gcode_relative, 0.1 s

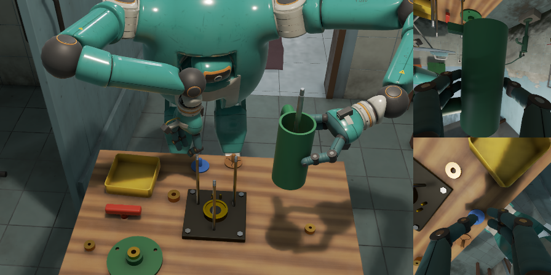R 337 -61 93, -8 -8 -99, -77 -63 11, 17, tips 0 -18 146, 12 16 147, -12 17 147. L 574 179 311, 36 -91 -22, 93 37 0, 67, tips 0 43 145, 12 -41 146, -12 -42 147. Base. Camera 1347 -26 1049, -74 1 -67, 3 100 -1

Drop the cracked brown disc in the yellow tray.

T1 G91 G1 X-5.9 Y26.6 Z-0.6 A-0.2 B0.0 C0.2 S17.8
T2 G91 G1 X0.0 Y0.0 Z0.0 A0.0 B0.0 C0.0 S52.0
